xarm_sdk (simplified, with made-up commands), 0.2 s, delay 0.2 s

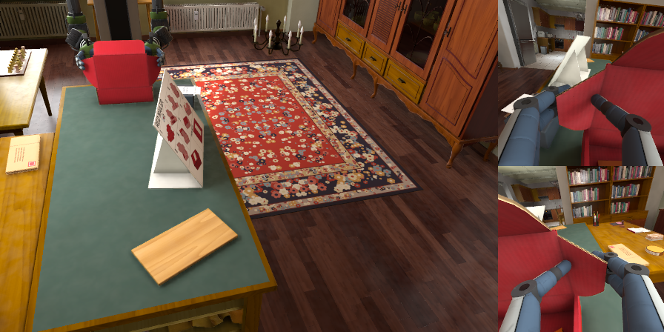R 686 -191 183, 98 -11 -17, -12 -99 0, 29, tips 0 -23 145, 12 23 147, -12 23 147. L 709 88 183, 99 -4 -16, -4 -100 0, 29, tips 0 23 145, 12 -22 147, -12 -23 147. Base. Camera 2459 -90 942, -74 29 -61, 32 95 6
right.set_servo_cartesian([685.8, -190.9, 183.3, -179.6, -80.5, -7.0])
right.set_gripper_position(196)
right.move_thumb(0.0, -23.2, 145.5)
right.move_index(11.5, 22.5, 146.6)
right.move_middle(-11.5, 23.5, 146.7)
left.set_servo_cartesian([709.2, 88.4, 183.3, -178.6, -80.6, -3.9])
left.set_gripper_position(196)
left.move_thumb(0.0, 23.5, 145.2)
left.move_index(11.5, -22.0, 146.8)
left.move_middle(-11.5, -23.3, 146.7)
base.move(0.0, 0.0, 0.0)

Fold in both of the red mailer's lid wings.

right.set_servo_cartesian([652.8, -165.1, 176.7, -180.3, -75.9, -7.8])
right.set_gripper_position(182)
right.move_thumb(0.0, -22.9, 145.5)
right.move_index(11.5, 21.6, 146.6)
right.move_middle(-11.5, 20.4, 146.0)
left.set_servo_cartesian([672.6, 67.1, 177.3, -180.2, -76.0, -0.8])
left.set_gripper_position(179)
left.move_thumb(0.0, 22.5, 146.2)
left.move_index(11.5, -22.0, 146.0)
left.move_middle(-11.5, -19.8, 146.1)
base.move(-0.1, 0.0, 0.0)
